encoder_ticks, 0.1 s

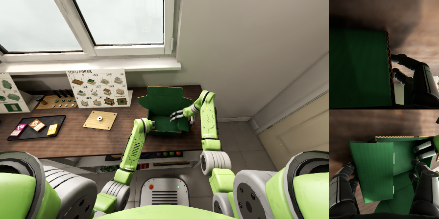R joints 3 -10 57 60 155 138 47, 493 -108 89, -3 45 -89, 8 89 45, 123, tips 18 -70 147, 18 70 147, -18 70 147, -18 -70 147. L joints -15 -22 33 91 145 88 79, 509 127 14, 50 3 -87, -2 100 3, 10, tips 19 11 127, 18 -15 127, -18 -17 128, -18 4 131. Torso joints 728. Base. Head 0 54. Camera 105 -1 765, 59 0 -81, 0 -100 0
2085,1933,2696,2729,3817,3623,2582,123,18,-70,147,18,70,147,-18,70,147,-18,-70,147,1882,1803,2421,3088,3693,3053,2951,10,19,11,127,18,-15,127,-18,-17,128,-18,4,131,728,0,0,2048,2047,2663

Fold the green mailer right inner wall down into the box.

2069,1936,2704,2733,3811,3635,2595,123,19,-69,147,18,69,147,-18,70,147,-18,-69,147,1881,1803,2420,3087,3692,3051,2952,7,19,11,127,18,-12,125,-18,-11,126,-18,-7,123,728,0,0,2048,2047,2663
